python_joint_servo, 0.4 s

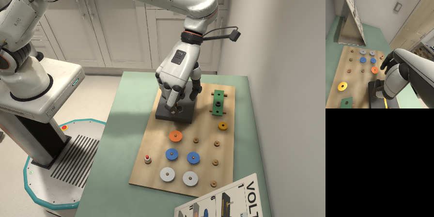R joints -14 41 65 -70 111 99, 714 16 113, 14 -6 -99, -39 -92 0, 25, tips 23 34 155, 23 99 157, 9 62 105, -14 57 94, -31 56 85. Torso joints 501. Camera 829 -446 670, -25 59 -77, 94 33 -5
arm.servo_j([-0.244, 0.723, 1.142, -1.218, 1.939, 1.724])
arm.gripper.move(0.025)
arm.move_thumb(0.023, 0.034, 0.155)
arm.move_index(0.023, 0.099, 0.157)
arm.move_middle(0.009, 0.062, 0.105)
arm.move_ring(-0.014, 0.057, 0.094)
arm.move_little(-0.031, 0.056, 0.085)
torso.move(0.501)

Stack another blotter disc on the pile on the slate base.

arm.servo_j([-0.112, 0.820, 1.033, -1.214, 1.846, 1.664])
arm.gripper.move(0.024)
arm.move_thumb(0.023, 0.035, 0.155)
arm.move_middle(0.009, 0.062, 0.106)
arm.move_little(-0.030, 0.056, 0.085)
